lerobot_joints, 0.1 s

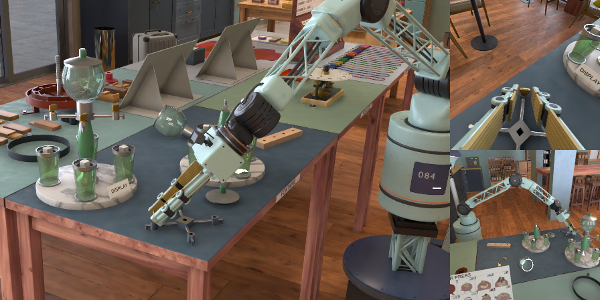R joints 38 59 70 -61 24 82, 874 -825 46, 24 -65 -72, -94 -35 0, 32. Torso joints 18. Camera 2210 -547 738, -93 -9 -36, -11 99 5
{"j1.pos": 38.4, "j2.pos": 58.5, "j3.pos": 69.7, "j4.pos": -60.5, "j5.pos": 24.3, "j6.pos": 81.7, "grip.pos": 18, "t1.pos": 18.3}

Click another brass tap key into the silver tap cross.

{"j1.pos": 39.1, "j2.pos": 59.3, "j3.pos": 65.0, "j4.pos": -42.8, "j5.pos": 28.1, "j6.pos": 63.8, "grip.pos": 18, "t1.pos": 18.3}
